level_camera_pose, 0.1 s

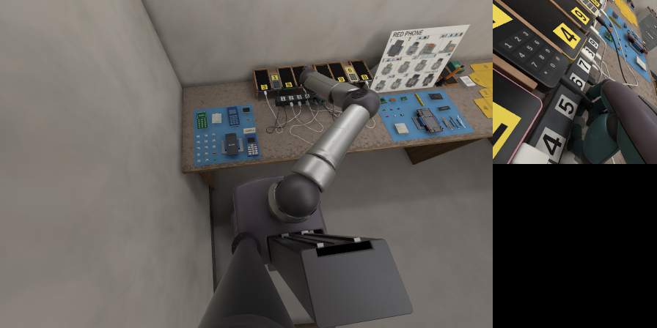R 405 778 689, 2 100 1, 99 -2 14, 1, tips 14 36 106, 18 61 108, 6 45 63, -10 43 56, -22 42 51. Base. Camera 793, 0 93 36, 100 0 0
R601695422502600501599498514001t500500500i500500500m500500500r500500500l500500500 B500500500

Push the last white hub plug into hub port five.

R600694423502600501599498515000t506522486i505476484l501499501
